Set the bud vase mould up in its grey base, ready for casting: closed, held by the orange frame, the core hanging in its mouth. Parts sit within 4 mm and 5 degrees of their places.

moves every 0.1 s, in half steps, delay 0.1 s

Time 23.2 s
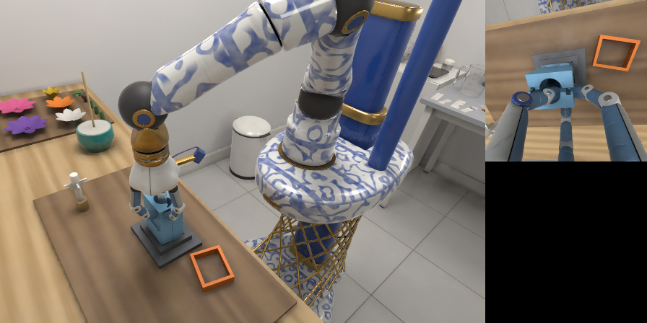C536 R470618367501599511506511401020t500481646i516510646m487508646e538515376

R501510502
R501508502
R501508502
R500508500
R500508500
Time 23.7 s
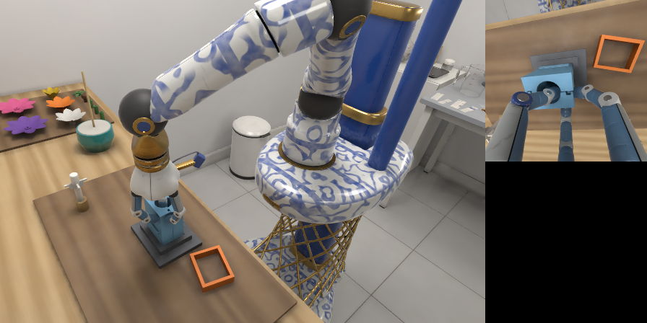C536 R470621367501599512506512401020t500481646i516510646m487508646e537516375

R500508500
R500498500
Ri477482483m522484484
hold
hold
hold
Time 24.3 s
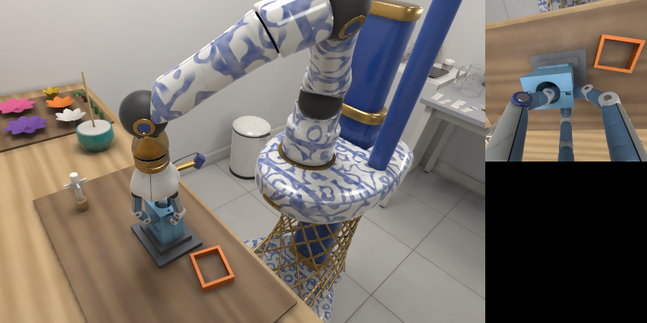C536 R470621367501599512506512401021t500481646i517509646m487508646e537516375

hold
R500500500t500512495i488490493m512491493
R500502500t500501500i499500500m501500500
Rt500499500i501500500m499500500
Rt500499500i501501500m499501500
Rt500498499i501500499m498501499
Rt500498500i502501500m498501500
Rt500495499i505503500m492504500
R498492501t500495500i506503501m493504501
R498482501t500497500i503502501
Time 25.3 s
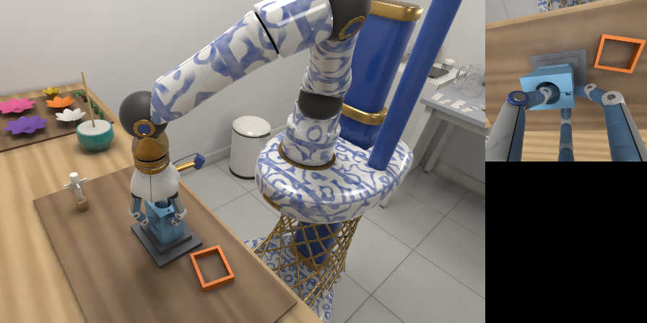C536 R470621367501599512506512401032t500475646i521512646m481511646e537516375

R501468502
R504456500t500498500i501501500m497502500
R515460494498504501500t500492500i506504500m492505500
R527474486498510501500t500487500i511506500m488507500
R541488478498518501500t500483500i515508500m485509500
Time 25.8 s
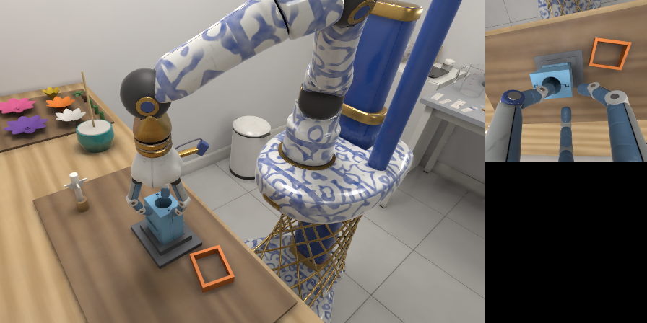C536 R472612366500599511503511401046t500469646i527516647m473515646e540512379

R552502474497528502500t500483500i516509500m484509500e541494499
R558514473495534503500t500484500i515509500m485509500e545498494
R560524472493538504500m490506500e543498493
R558532473492540502500e537502492
R555540475494540501500
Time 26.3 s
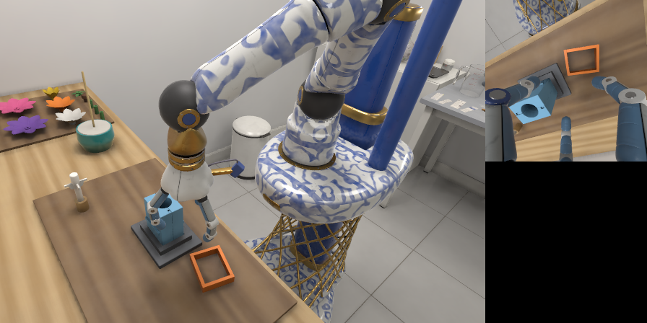C536 R487615359500600506473505404093t500446646i547527647m453527647e552510379

R549548476494538501500
R539554479494536501500
R527556486496526500500
R517554493496514500500
R508542498497506499500
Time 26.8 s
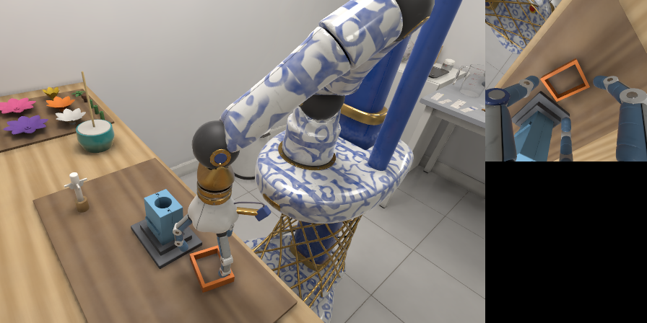C536 R498630353499600501444500417095t500445646i548528647m452528647e558514374

R502528499
R500514500
R500504500
hold
hold
R500504500
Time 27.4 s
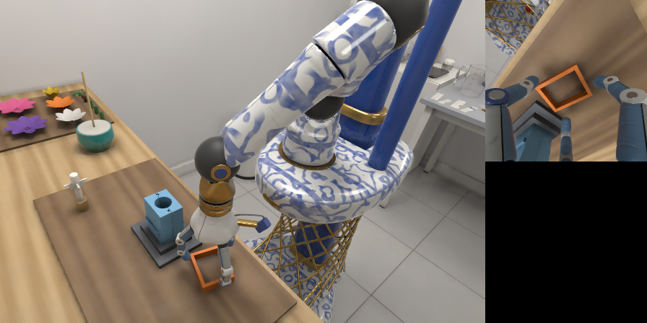C536 R498636353499600500443500418095t500445646i548528647m452528647e556517371

R499510498498500501500e500508493
R497514499
R498518501t500504500i498498500m502498500
R500520500t500506500i496497500m504497500
R500520500
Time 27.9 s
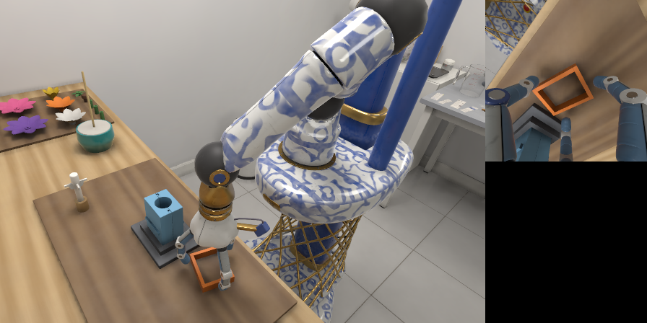C536 R498639353499600500443499418094t500445646i548528647m452528647e555519369

R500514500t500505500i496498500m504498500
R500508500t500505500i496498500m505498500
Ri496498500m504498500
Rt500501500i496498500m501500500
Rt500499500i496498500
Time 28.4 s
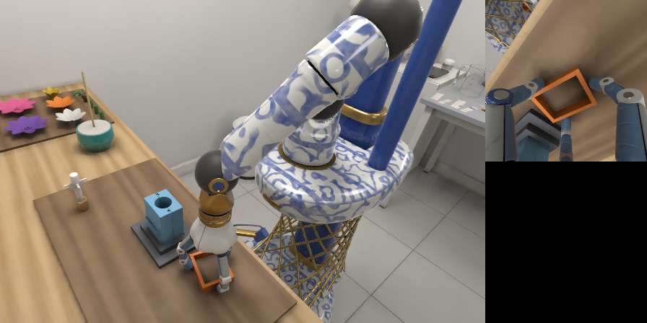C536 R498642353499600500443499418080t500453646i542524647m458525647e554521368

Ri496498500
Ri499500500
Rt500507499i492496498m508495499
Rt500514498i485491496m517490497
Rt500519497i479487494m523486495
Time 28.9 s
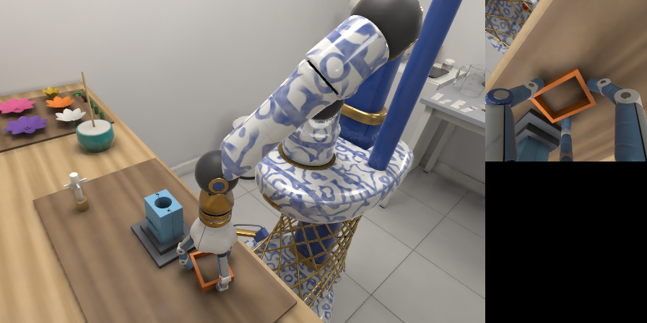C536 R498642353499600500443499418076t500454646i538522646m459524646e554521368

R500498500
R498486501i480489495m521487495
R498468501
R497442502500496500500
R496420505500492500500i481489495e524464537
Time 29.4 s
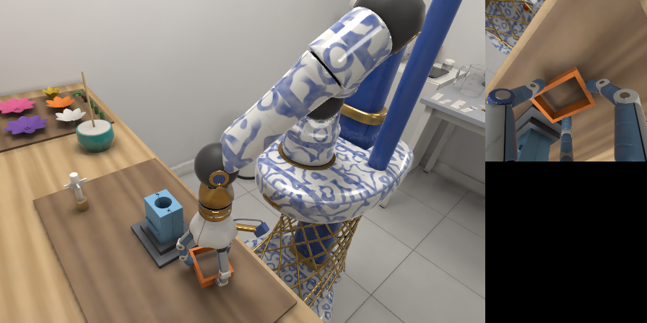C536 R498637353499600500444499417073t500455646i536521646m460524646e555519369

R486402511500488500500e522458545
R475392520500484500500e508454553
R455400534502482499500
R437414547503480501500
R421442556503482501500
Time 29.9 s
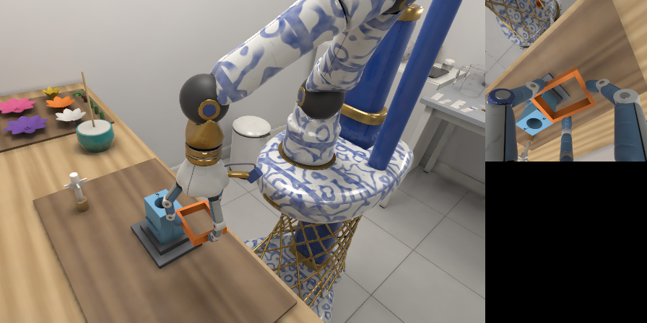C536 R490610359499600499456499410073t500455646i536521646m460524646e557507383

R414472563500484500500
R423506555500488500500e444514491
R441528542501494502500
R468536521
R487530510m520486495
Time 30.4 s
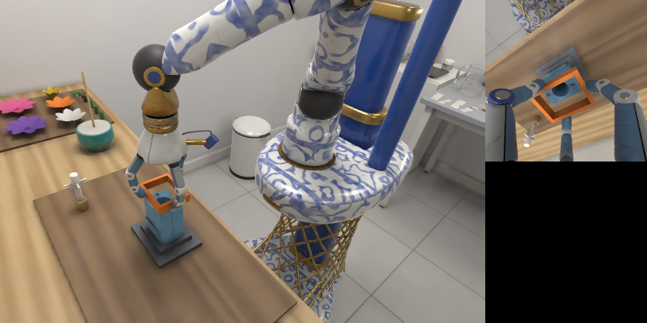C536 R471609373499600500466499406073t500455646i536521646m460524646e543507385

R498516504
hold
hold
R500500500
R500502500
R500504500502498499500
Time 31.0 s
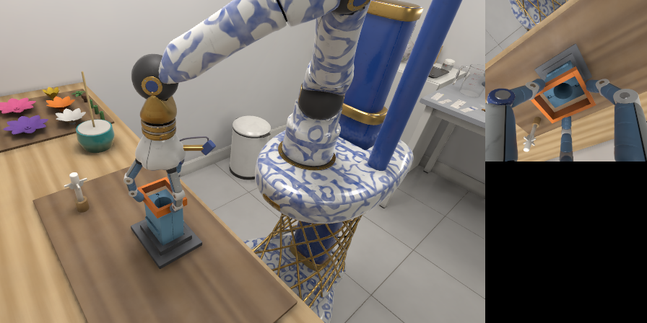C536 R470612373499600500466499406073t500455646i536521646m460524646e541508383

R502508499
R502510499
R501510502
R501510502
R500510500
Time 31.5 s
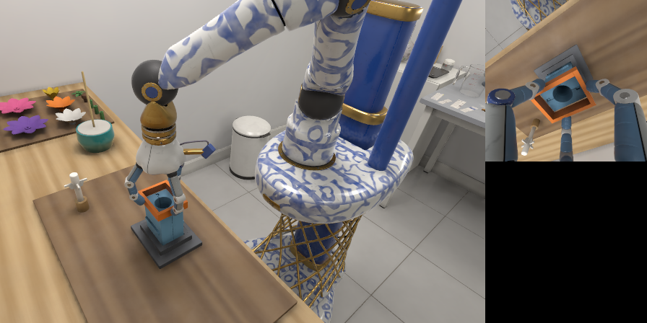C536 R471615373499600500467500406073t500455646i536521646m460524646e540509382

R500510500
R500510500
R500510500
R500510500
R500510500
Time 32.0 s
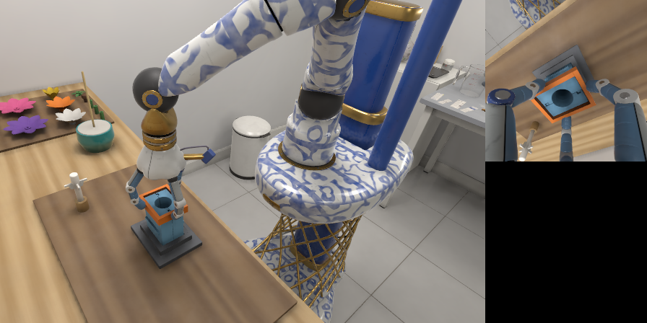C536 R471618373499600500467500406073t500455646i536521646m460524646e539510381

R500510500
R500510500
R500510500
R500510500
R500510500
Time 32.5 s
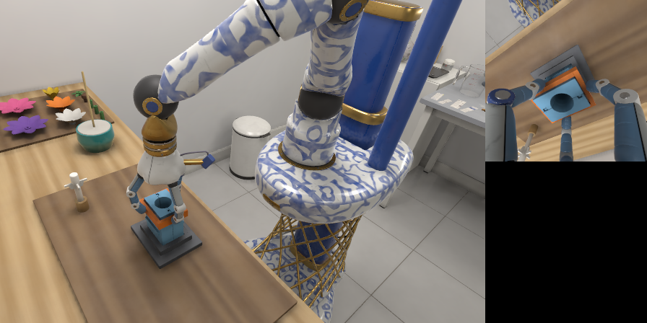C536 R471621373499600500467500406073t500455646i536521646m460524646e538512380

R500510500
R500510500
R500510500
R500510500
R500510500e498510489
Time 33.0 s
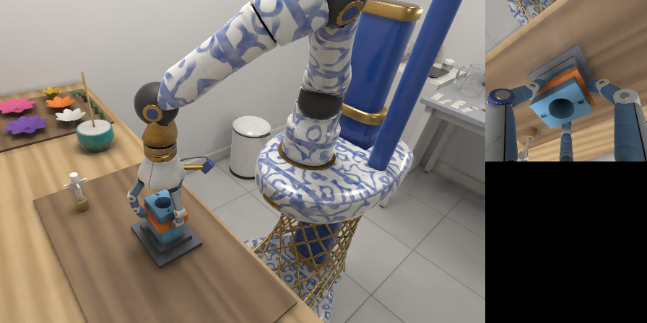C536 R471624373499600500467500406073t500455646i536521646m460524646e537513379

R500510500e498510489
R500510500
R500510500
R500510500
R500510500
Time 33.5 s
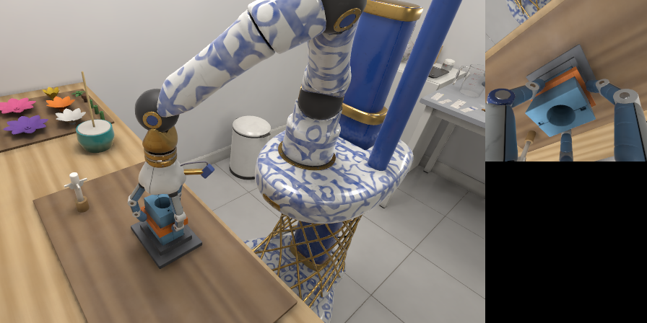C536 R471627373499600501467500406073t500455646i536521646m460524646e536515377

R500498500
R500498500
Rt500517496i481490495m520485494
hold
hold
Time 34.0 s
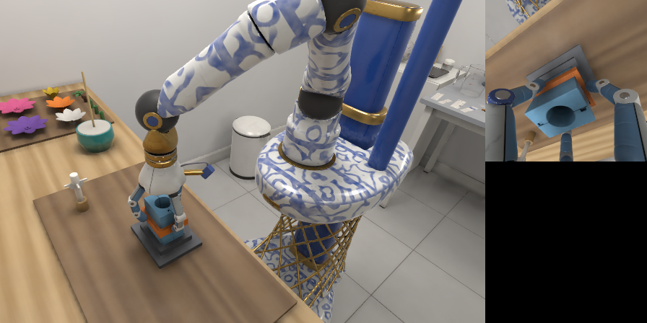C536 R471627373499600501467500406073t500455646i536521646m460524646e536515377

hold
Rt500510498i490494498m511492498
R500502500t500501500i499499500m501499500
Rt500499500i501500500m499500500
Rt500499500i501501500m499501500
Rt500498500i502501500m499501500
Rt500498500i502501500m498501500
Rt500493500i508505500m494503500
R500490500t500495500m495502500
R500476500i506503500m498501500
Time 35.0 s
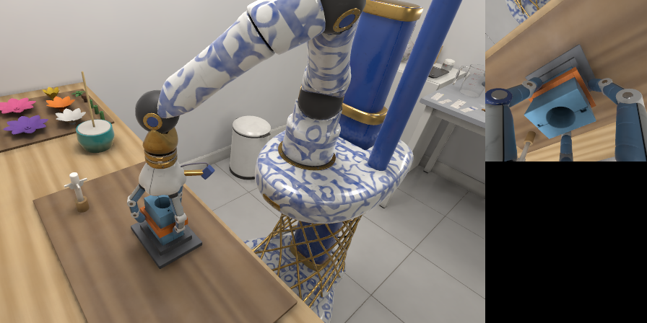C536 R471627373499600501467500406086t500448646i542525646m454527646e536515377

R501454502502500499500
R498436501
R491434505
R481444507t500502500i498499500m502499500e505488513
R455458515t500508500i493496500m507496500e480504502
